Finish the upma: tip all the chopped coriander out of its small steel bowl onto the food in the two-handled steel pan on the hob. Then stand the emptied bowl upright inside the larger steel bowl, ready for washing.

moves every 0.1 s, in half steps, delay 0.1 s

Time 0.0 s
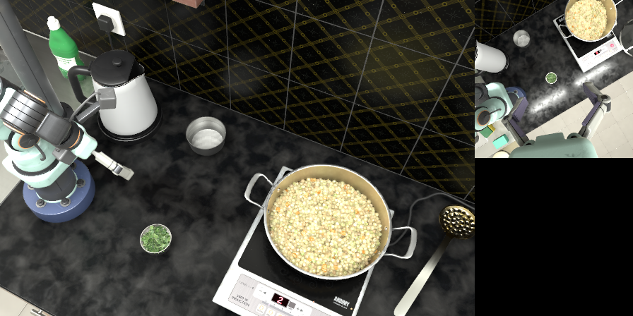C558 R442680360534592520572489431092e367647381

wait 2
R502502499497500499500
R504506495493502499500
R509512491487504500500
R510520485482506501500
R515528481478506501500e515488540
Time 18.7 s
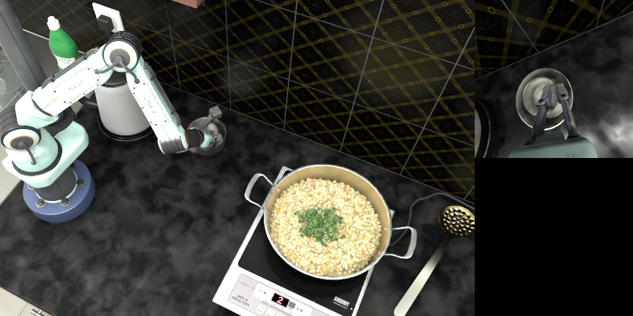C558 R478772437533574558584505446010e440678421

R501408490
R503406485e448436487
R502418483500500500540e455448488
R502438483500500500540
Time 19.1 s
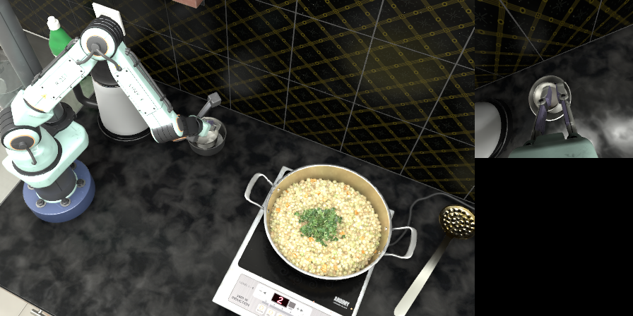C558 R479758435533574558584505446010e432667419

R502460487500500500540
R501480493500500500540
R501492497500500500540
R500498500500500500536
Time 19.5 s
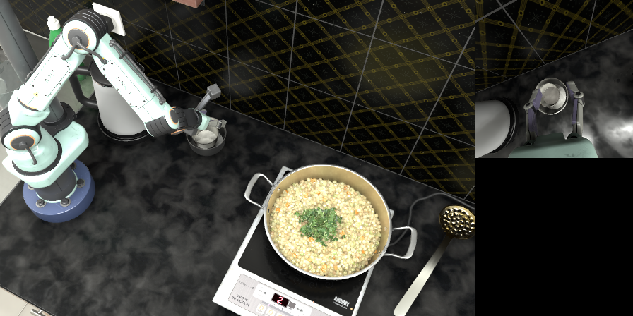C558 R479749433533574558584505446056e427662417

hold
hold
hold
hold
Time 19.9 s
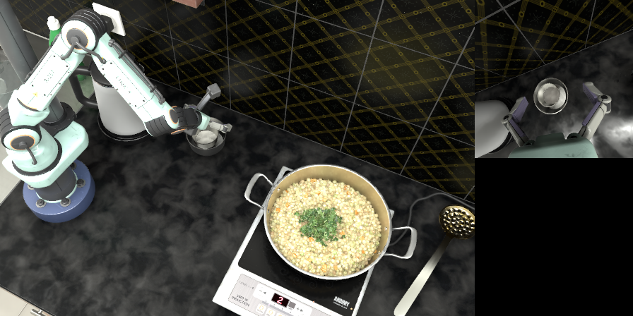C558 R479749433533574558584505446092e427662417

hold
hold
hold
hold
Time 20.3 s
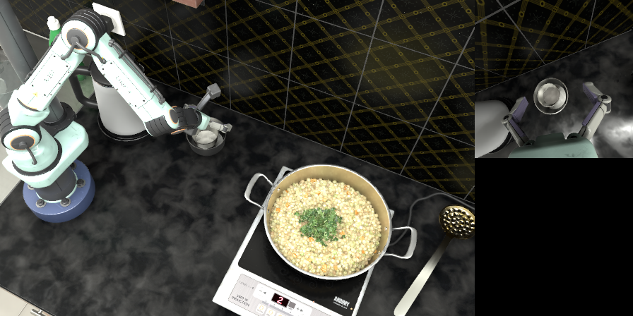C558 R479749433533574558584505446092e427662417

hold
hold
hold
hold
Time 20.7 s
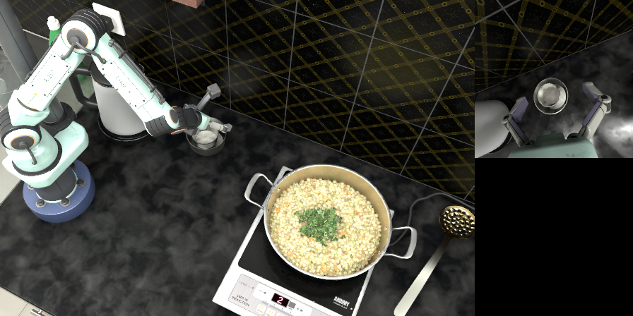C558 R479749433533574558584505446092e427662417

hold
hold
hold
hold
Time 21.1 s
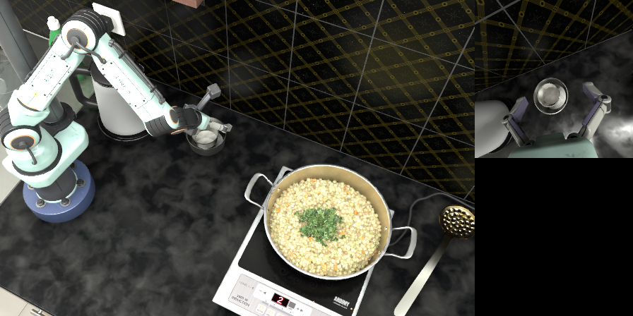C558 R479749433533574558584505446092e427662417

done
